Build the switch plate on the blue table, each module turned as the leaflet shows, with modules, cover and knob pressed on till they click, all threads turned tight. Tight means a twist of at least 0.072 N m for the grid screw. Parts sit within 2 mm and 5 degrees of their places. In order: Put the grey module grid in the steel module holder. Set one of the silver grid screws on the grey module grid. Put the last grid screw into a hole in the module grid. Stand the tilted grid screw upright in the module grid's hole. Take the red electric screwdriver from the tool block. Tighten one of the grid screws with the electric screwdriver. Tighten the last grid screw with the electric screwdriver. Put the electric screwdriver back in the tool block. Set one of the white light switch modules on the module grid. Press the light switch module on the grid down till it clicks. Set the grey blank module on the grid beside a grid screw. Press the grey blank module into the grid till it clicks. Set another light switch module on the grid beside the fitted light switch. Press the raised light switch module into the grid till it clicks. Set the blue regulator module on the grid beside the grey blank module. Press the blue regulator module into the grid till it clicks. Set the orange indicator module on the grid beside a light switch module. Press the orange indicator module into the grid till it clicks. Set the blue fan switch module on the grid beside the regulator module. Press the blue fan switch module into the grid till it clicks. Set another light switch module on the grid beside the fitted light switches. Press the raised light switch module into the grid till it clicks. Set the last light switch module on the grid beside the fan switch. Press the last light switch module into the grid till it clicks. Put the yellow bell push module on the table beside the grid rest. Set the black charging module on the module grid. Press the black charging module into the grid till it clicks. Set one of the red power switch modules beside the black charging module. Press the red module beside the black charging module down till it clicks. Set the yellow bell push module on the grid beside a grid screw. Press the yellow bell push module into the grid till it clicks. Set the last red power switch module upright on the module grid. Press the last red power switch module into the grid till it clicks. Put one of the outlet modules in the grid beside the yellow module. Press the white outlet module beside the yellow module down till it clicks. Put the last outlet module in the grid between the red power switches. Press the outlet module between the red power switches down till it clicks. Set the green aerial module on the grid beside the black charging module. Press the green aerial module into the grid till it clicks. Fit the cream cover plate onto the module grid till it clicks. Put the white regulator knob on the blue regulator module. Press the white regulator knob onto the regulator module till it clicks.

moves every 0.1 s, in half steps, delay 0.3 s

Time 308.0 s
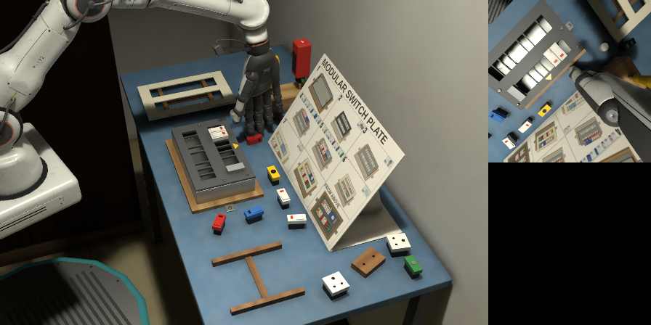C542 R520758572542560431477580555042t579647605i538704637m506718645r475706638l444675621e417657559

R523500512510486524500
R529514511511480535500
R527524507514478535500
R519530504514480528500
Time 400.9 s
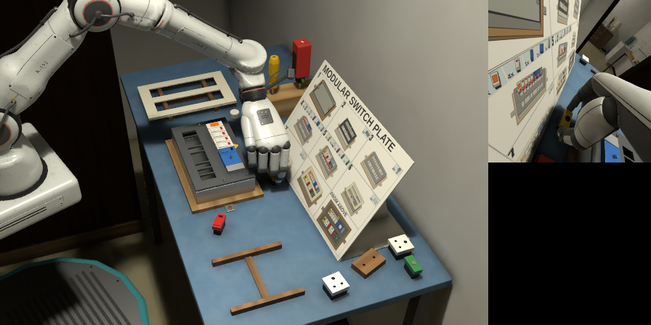C542 R520780553501600496532496405024t521535677i522597678m509562605r486557594l469555584e422660556

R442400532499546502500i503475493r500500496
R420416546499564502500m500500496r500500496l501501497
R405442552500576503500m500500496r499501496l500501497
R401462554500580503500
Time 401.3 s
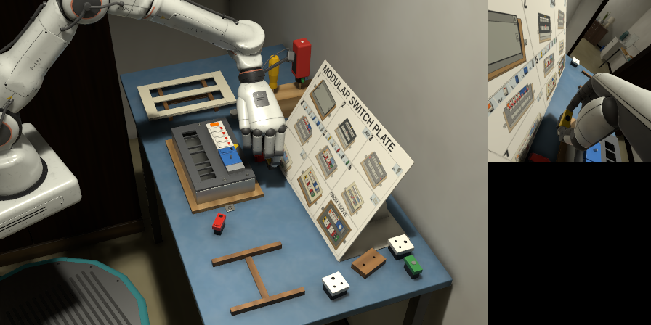C542 R515762556502600496518496402021t521537676i522596678m509562599r486557588l470557579e415654556

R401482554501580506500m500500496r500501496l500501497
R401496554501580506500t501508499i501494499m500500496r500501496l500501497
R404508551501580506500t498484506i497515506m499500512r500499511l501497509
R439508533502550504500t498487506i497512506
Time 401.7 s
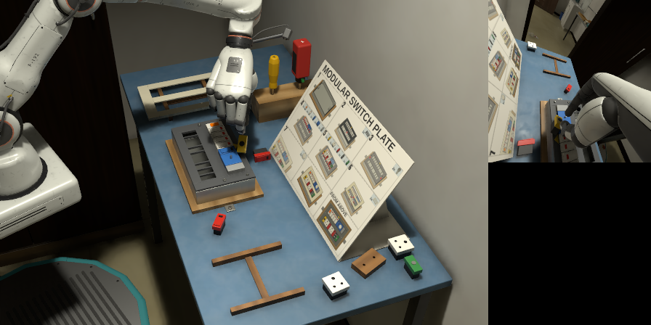C542 R495751567501600496462497407000t523557671i524575672m509562594r486558584l470558576e414654560

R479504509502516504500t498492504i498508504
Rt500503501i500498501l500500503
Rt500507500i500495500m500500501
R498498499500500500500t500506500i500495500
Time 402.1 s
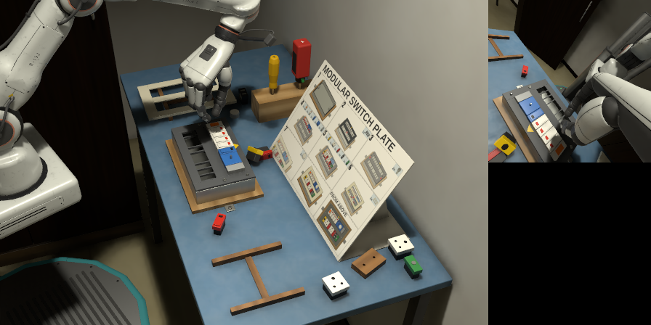C542 R479751576499600496426497433008t521545676i522587678m509562604r486557593l470555583e414654560

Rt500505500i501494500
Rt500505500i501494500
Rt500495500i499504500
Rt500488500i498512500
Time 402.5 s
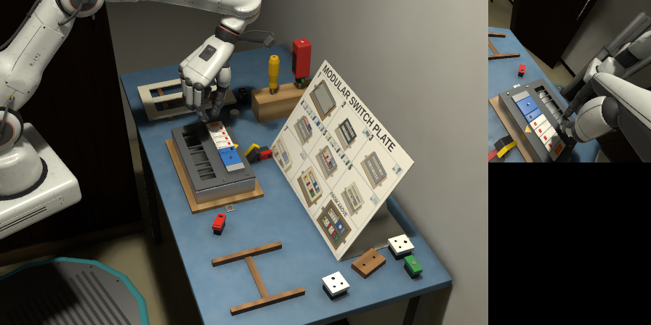C542 R479751576498600496426496433000t521552677i522582678m509562606r486557594l470555585e414655560

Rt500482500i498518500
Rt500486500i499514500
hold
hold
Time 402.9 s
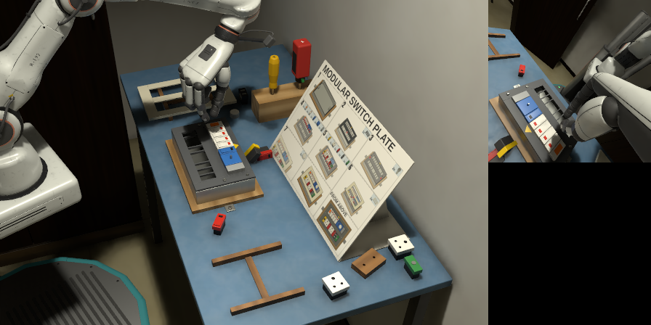C542 R479751576498600496426496433006t521547677i522586678m509562606r486557594l470555585e414655560

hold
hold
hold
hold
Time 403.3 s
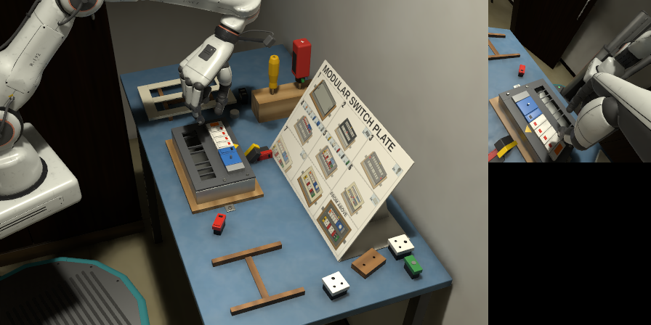C542 R479751576498600496426496433023t521536677i522596678m509562606r486557594l470555585e414655560

R498482499t500498500i500503500
R501466498502496501500t500494500i500507500
R515462496505480504500
R534472495507462507500
R549490494509446514500
R557512492509434519500
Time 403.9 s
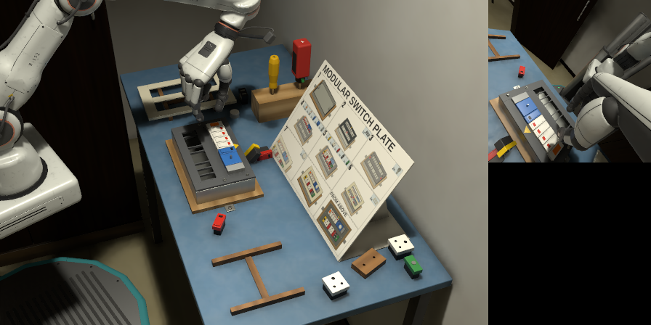C542 R479747576497600497428496431028t521532677i522601678m509562606r486557594l470555585e413654560

R562534493506430519500
R564550494506430519500
R564570497503430520500
R561584497500432517500
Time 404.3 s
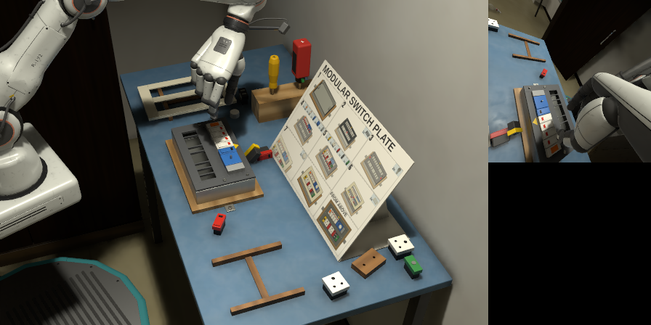C542 R490746575485599501464495407032t521530677i522603678m509562606r486557594l470555585e418659562

R552588500498440513500
R540584499499450509500
R524564500500470503500
R510544500501486498500
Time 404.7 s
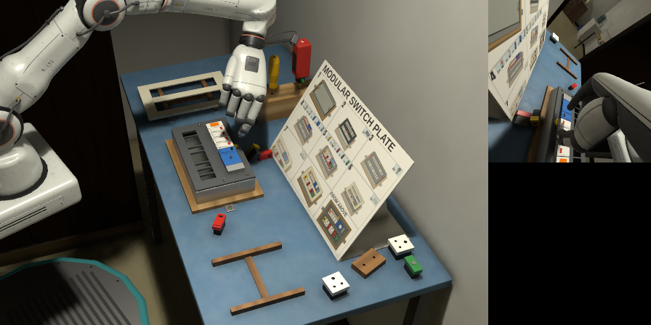C542 R503762574470595491515495401032t521530677i522603678m509562606r486557594l470555585e425670567

R502522501
hold
hold
hold
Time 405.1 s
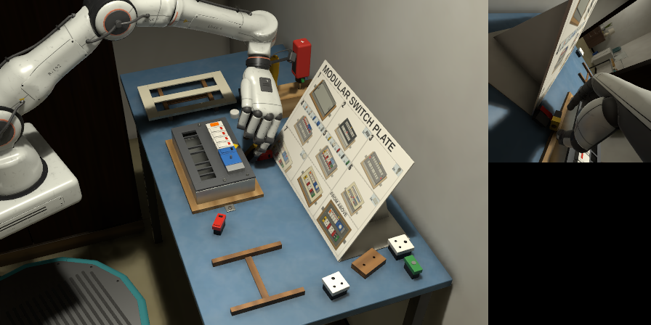C542 R507775573468593484534496406032t521530677i522603678m509562606r486557594l470555585e427674568

R500508500498500499500
R501518498498498499500
R498524499
R498522499
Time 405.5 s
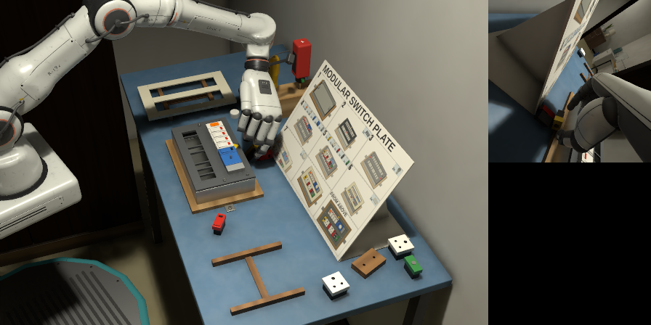C542 R507776574469594485534496406032t521530677i522603678m509562606r486557594l470555585e427674569

R498518499
R498512499
hold
R498500499
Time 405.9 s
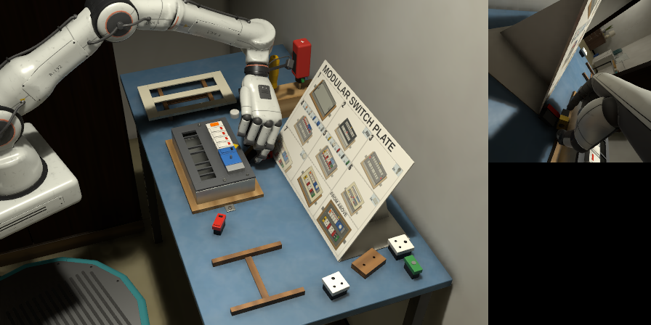C542 R507781574469594484535495406032t521530677i522603678m509562606r486557594l470555585e428676569

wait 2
Rt500507500i499494500
hold
Ri500494500
Rt500505500i500493500
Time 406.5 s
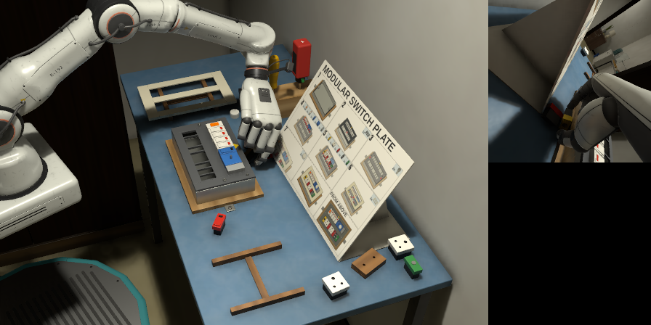C542 R507782573470594484535495406032t521530677i522603678m509562606r486557594l470555585e428676569

Rt500504500i500493500
Rt500504500i500493500
Rt500504500i500493499
Rt500501500i500496499
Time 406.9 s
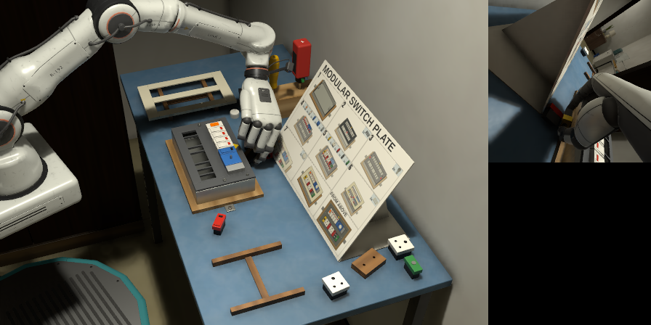C542 R507782573470594484535495406019t521538677i522595679m509562605r486557594l470555585e428676569

Rt501507498i501491497m500500498r500500498l500500498
Rt501513496i502486496m500499495r500500496l501500496
Rt501518495i502484495r500500496
Rm500500495r500500496l501501496
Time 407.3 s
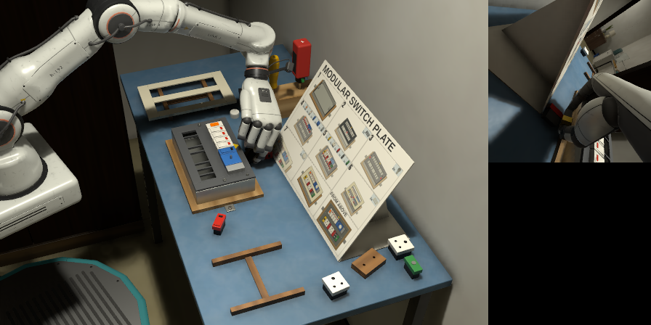C542 R507782573470594484535495406016t521539677i522591679m509562605r486557594l470555585e428676569

R498494499502500501500m500500495r500500496l501501496
R498476499r500500496
R500452497m500500496r500501496l500501497
R501416486501492496500m500500496r500501496l500501497
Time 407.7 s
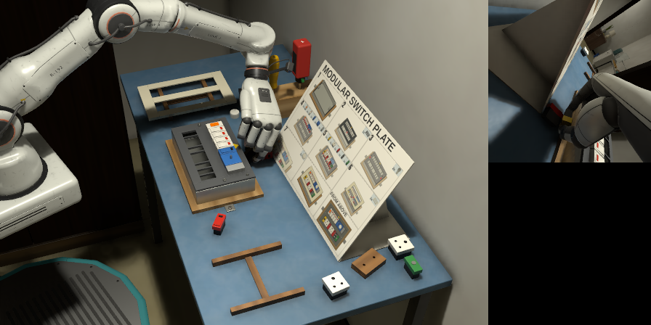C542 R507782574469594484535495406014t521540676i522590678m509562600r486557589l470556580e428676569

R501392471503484492500
R500394456508474489500m500500496r500501496l500501497
R503414445509468487500
R504426436511464485500m500501497r499501497l500501498
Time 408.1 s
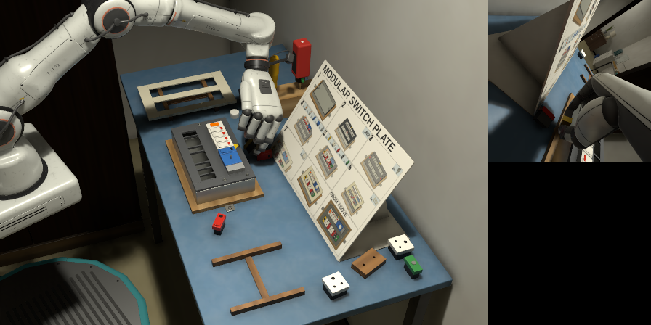C542 R508769571472595484539496408014t521540676i522590678m509562594r486557584l470557576e422665565

R506436428515460483500
R506446420517456483500m500502498r499502499l500501499
R506462418519456484500
R506480420521456485500
